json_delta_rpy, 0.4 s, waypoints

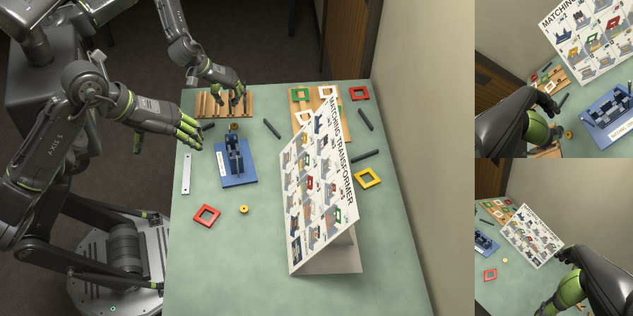R 287 -400 500, 0 0 -100, 100 0 0, 96, tips 15 -12 123, 21 106 124, 4 106 125, -13 107 122, -28 104 102. L 474 19 173, 1 0 -100, -99 14 -1, 21, tips 15 -29 124, 24 -64 125, 7 -65 125, -10 -41 63, -22 -40 58. Base. Camera 321 -1084 1234, 10 63 -77, 97 -22 -6

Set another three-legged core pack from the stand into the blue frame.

{"right": {"position": {"x": 0.0, "y": -0.2, "z": -0.4}, "rotation": {"roll": -0.1, "pitch": 0.0, "yaw": 0.0}}, "left": {"position": {"x": 18.3, "y": 84.2, "z": -14.0}, "rotation": {"roll": 0.0, "pitch": 0.4, "yaw": -3.3}, "thumb": {"thumb_x": 0.1, "thumb_y": 0.1, "thumb_z": -0.7}, "index": {"index_x": 0.0, "index_y": -0.1, "index_z": 0.0}, "middle": {"middle_x": 0.0, "middle_y": -0.1, "middle_z": 0.0}, "ring": {"ring_x": 0.0, "ring_y": 0.0, "ring_z": 2.0}, "little": {"little_x": 0.5, "little_y": 1.2, "little_z": 1.7}}, "base": {"forward": -0.1, "left": 0.3, "turn_left": 0.0}}
